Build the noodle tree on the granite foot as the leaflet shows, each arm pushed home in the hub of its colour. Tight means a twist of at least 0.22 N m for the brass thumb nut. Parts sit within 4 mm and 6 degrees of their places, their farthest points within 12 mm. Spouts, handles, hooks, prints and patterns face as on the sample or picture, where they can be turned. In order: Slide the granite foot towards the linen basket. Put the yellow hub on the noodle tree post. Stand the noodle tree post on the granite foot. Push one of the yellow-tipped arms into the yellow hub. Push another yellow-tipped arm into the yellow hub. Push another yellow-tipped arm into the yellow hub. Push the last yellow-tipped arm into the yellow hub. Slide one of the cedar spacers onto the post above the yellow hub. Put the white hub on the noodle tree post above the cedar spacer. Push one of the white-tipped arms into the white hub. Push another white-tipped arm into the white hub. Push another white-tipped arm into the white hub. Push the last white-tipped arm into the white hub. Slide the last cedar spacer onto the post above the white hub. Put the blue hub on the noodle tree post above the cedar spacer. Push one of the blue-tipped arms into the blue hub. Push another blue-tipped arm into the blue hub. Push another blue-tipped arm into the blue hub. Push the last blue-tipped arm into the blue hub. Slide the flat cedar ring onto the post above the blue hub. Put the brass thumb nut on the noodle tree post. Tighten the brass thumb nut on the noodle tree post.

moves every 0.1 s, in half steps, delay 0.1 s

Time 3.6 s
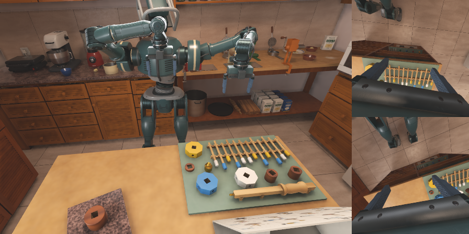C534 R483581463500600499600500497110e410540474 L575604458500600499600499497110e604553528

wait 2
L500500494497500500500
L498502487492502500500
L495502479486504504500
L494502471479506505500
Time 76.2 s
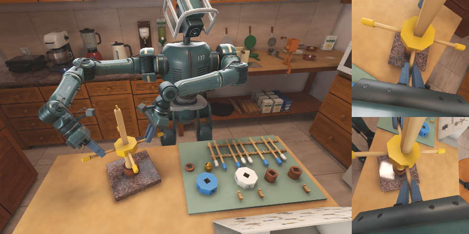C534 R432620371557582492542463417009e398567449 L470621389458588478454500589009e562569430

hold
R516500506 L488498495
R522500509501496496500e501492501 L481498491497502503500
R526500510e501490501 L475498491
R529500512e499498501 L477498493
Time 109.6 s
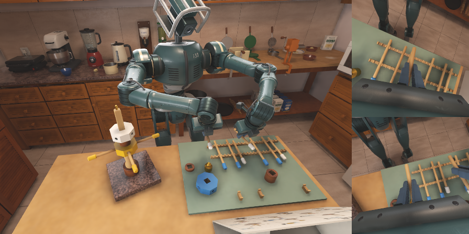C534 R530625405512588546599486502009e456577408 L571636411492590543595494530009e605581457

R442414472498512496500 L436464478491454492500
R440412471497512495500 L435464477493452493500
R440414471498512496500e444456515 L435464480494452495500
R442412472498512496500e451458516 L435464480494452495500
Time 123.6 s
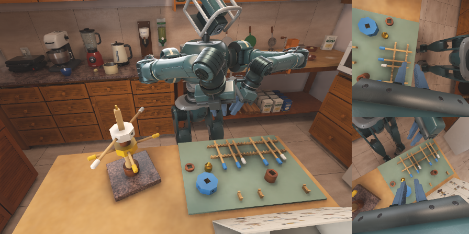C534 R536583379530589535594478475021e476558415 L561609419467594507499493600021e638565461

R520536520502494504500 L533522500500524497500
R533558532502490507500 L554534497500538497500
R542576540502488507500 L568546496500550497500
R549586547502486507500 L578552497500558497500
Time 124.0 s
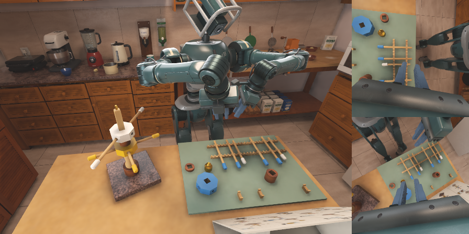C534 R540590383525590537596482479021e476561415 L567613419470595511516493599021e640568461

R549586547503486508500 L581554500501562499500
R549586547503486508500 L581554500503562503500
R549586547503486508500e536528492 L581552497504560504500
R548586548503486508500 L581552497504562504500
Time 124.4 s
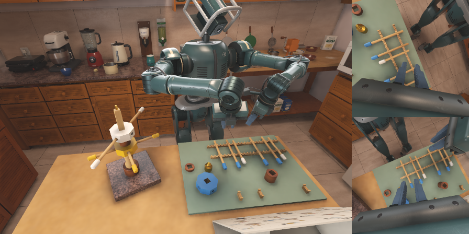C534 R550608392516590540599488488021e480569412 L584624418478595524556492583021e643576463

R548586548503486508500 L582554498506562505500
R548586548506486508500 L582554498508562509500
R549584547506486508500 L581552497509560511500
R546584544505486507500 L578550497511558512500
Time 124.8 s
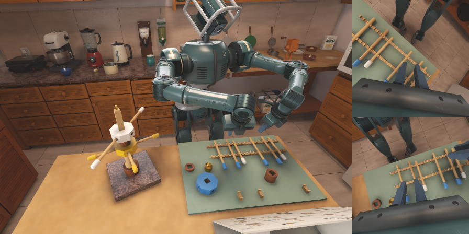C534 R561627403506589544600494498021e490576411 L601635418487592537586492551021e644582464

R545580543505488507500 L572546497511554512500
R534562533503490505500 L557536500509542511500
R524542524502492504500 L538524499506528508500
R513520512 L520512499502514504500
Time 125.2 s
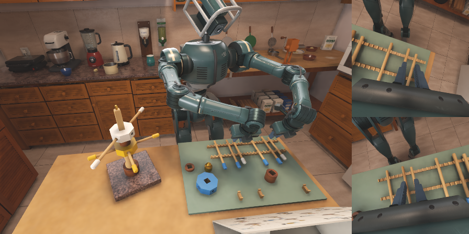C534 R570643411497588548600500507021e502585413 L616644418494588548599498516021e642587462

R504508504
hold
hold
R500518500 L500518500
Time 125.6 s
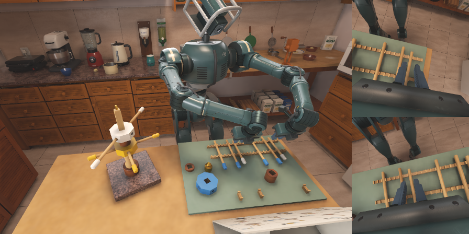C534 R571646413495588548600500509021e505586413 L619646418496587549600500510021e642587462

R500538500 L500538500500502500500
R500546500 L499546501
R499542499 L497542500
R499536501 L500536500
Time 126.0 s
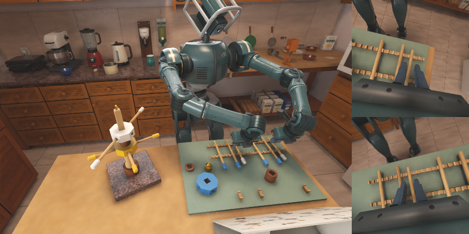C534 R571652413495588548600500509021e505589414 L619652418496587549600500509021e641590462

R500530500 L500530500
R500516500 L500518500
R500506500
hold
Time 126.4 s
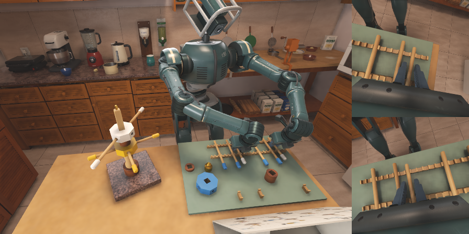C534 R571658413495588548600500509021e506593414 L619658418496587549600500509021e639593462

R500500500500502500479 L500500500500500500479
hold
hold
hold
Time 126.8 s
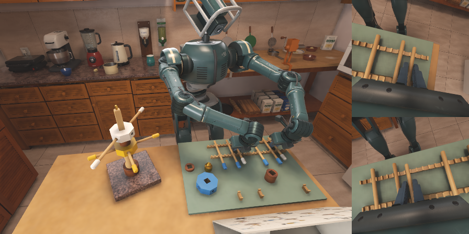C534 R571658413496588548600500508010e506593414 L619658418496587549600500509010e639593462

hold
hold
R500474500 L500488500
R500446500e493466493 L500476500
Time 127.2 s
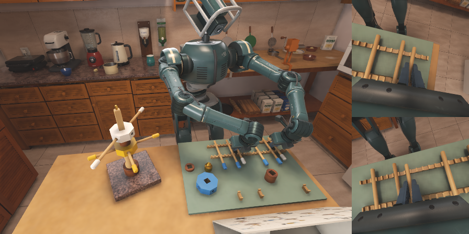C534 R571658413496588548600500508009e506593414 L619658418496587549600500509009e639593462

R493418496500502500500e485450490 L500460500
R482402490499508501500 L500450500
R465398479496518502500 L496442496499496499500
R446404473492526503500 L491438492496492499500e507462498
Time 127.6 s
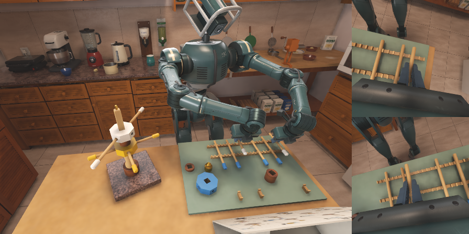C534 R569640411498588547600501504009e502584413 L619649418496587549600500509009e641590462

R434412466492532503500 L481440483491484498500
R431414463492534503500 L474448475488476495500
R431418463495534503500 L467460471486470495500
R431420463493534502500 L464470468484468497500
